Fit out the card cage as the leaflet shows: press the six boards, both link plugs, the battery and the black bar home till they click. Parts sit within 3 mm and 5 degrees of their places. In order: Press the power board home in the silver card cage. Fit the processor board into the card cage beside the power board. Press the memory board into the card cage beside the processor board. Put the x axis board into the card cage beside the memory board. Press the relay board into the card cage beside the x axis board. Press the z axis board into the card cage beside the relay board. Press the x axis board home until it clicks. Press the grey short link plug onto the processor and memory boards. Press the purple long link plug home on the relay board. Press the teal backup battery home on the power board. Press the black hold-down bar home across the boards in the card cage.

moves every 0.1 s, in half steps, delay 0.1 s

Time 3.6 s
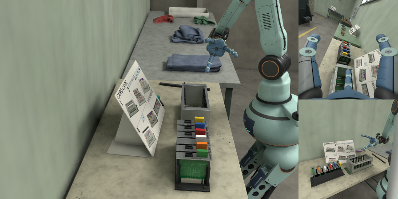C525 R578618622482507402402508519142t500418647i571541647m429541647e626544648

hold
B502503495
B508510482
B515517467
B519521460
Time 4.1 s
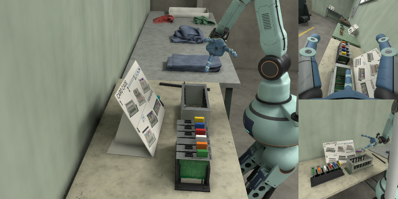C525 R574618622477507403403508524142t500418647i571541647m429541647e624544645

B518521462
B512515472
hold
hold
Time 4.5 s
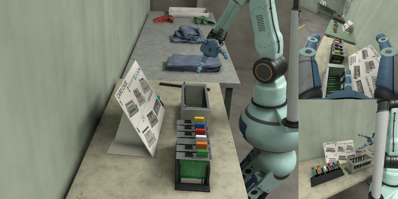C525 R567618620469507405405508532142t500418647i571541647m429541647e619544640

hold
hold
hold
hold
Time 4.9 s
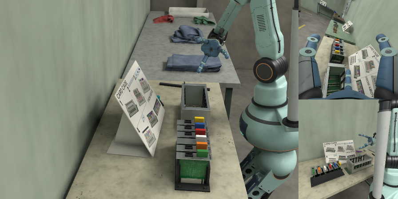C525 R568618621469507405405508531142t500418647i571541647m429541647e619544640

hold
R501502493505494496500t500507500i494497500m506497500
R501504483511486493500t500512500i490494500m510494500
R501506473516478489500t500511500i490494500m510494500
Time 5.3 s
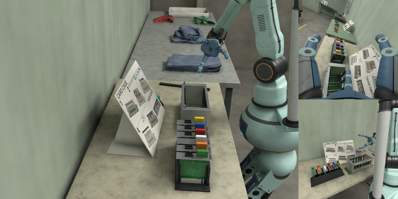C525 R568619619474511404404509527135t500425647i565538647m435538647e620544639

R501508470519472489500t500509499i491495499m509495499
R500510467520470488500t500506500i491495500m509495500
R500512467520468488500t500505500i490495500m510495500
R501512466520466488500t500505500i490494500m510494500
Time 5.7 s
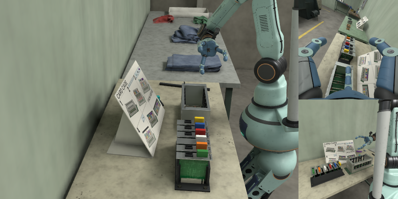C525 R569621612498527404401516507110t500435647i554531647m446531647e620543636

R500512464520468488500t500507500i490494500m510494500
R499512466520468490500t500508500i490494500m510494500
R497512468522468492500t500508500i490494500m510494500
R496514469524470496500t500508500i490494500m510494500
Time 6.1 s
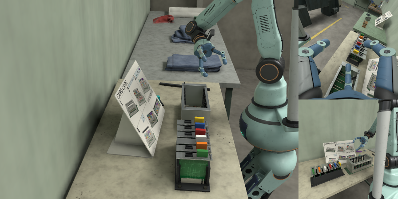C525 R569625604526542413405525483083t500445647i540523647m460523647e617544634

R495516468525470497500t500508500i490494500m510494500
R495516468526470500500t500509500i489494500m511494500
R492516468526470502500t500511500i489494500m511494500
R489518466525470504500t500512500i489494500m511494500
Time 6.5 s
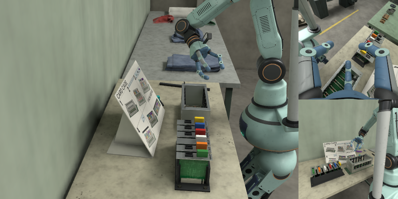C525 R568628598542556429409529469060t500454647i530517647m470517647e613545632

R487520465525470507500t500512500i491494500m509494500
R485518463525472510500t500512500i495497500m505497500
R482520461526472512500t500513500i496498500m504498500
R479522458525472514500t500505499i493496498m507496498
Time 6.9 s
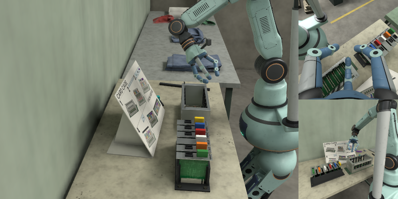C525 R565634590552573455417531454035t500472647i521512647m479512647e609546627

R479522456522474517500t500519492i475485486m525485486
R477520452522474520500t500506498i494496497m506496497
R476520449520474523500t500517493i483490489m517490489
R476522443517476524500t500494504i514508506m487509506
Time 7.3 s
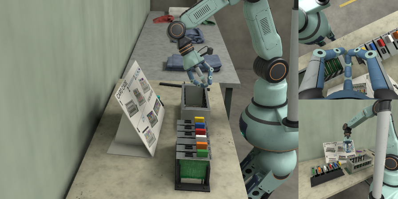C525 R560638581548584476422528444007t500483643i508504640m492504640e605548621

R475520438515476527500t500494504i513508506m487508506
R474520432514476528500
R477518429511476531500
R479516423508476532500
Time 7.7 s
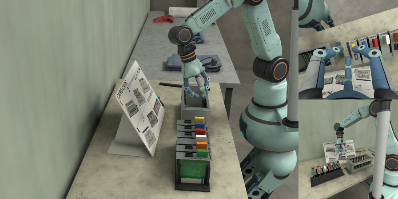C525 R554643567532594493429519433029t500477646i520511646m480511646e603550613

R483512418505478532500
R485512418501480531500
R489512423499480530500
R492516435499484524500
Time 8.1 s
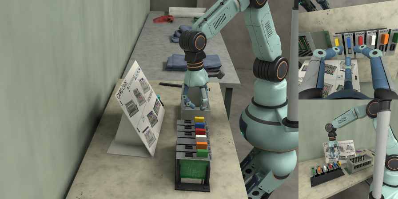C525 R550646548508600500439505421031t500477647i520511646m480512646e604552605

R494522449500488520500
R493524469500492513500
R498524486501496506500
R501516496
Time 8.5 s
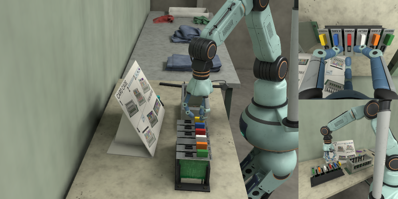C525 R549651542501600500442501418031t500477647i520511646m480512646e603554600

hold
hold
hold
R498516499
R498534499
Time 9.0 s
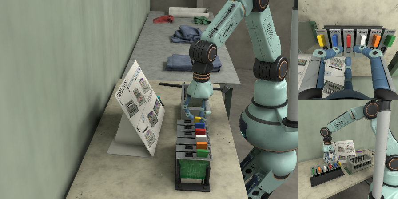C525 R549652542500600500442500418031t500477647i520511646m480512646e602554600

R500546500
R501548498499500502500t500501500
R501542498t500509496i489494495m511494495
R500532500t500503500i498499500m502499500
